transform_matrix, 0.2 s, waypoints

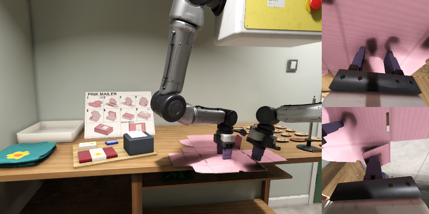R 103 -60 46, 0 22 -98, 1 -98 -22, 0. L 217 27 15, 0 0 -100, -100 -1 0, 50. Base. Camera -626 418 366, 98 -11 -15, -11 -99 1
right matrix: 1.000 0.012 -0.001 0.103 0.012 -0.976 0.216 -0.060 0.002 -0.216 -0.976 0.046; gripper: 0.000
left matrix: 0.012 -1.000 0.000 0.217 -1.000 -0.012 0.000 0.027 0.000 0.000 -1.000 0.015; gripper: 0.050
base: 0.000 0.000 0.000

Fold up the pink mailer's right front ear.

right matrix: 1.000 0.018 -0.003 0.102 0.018 -0.978 0.207 -0.048 0.000 -0.207 -0.978 0.023
left matrix: 0.014 -1.000 -0.001 0.216 -1.000 -0.014 0.001 0.027 -0.001 0.001 -1.000 0.006
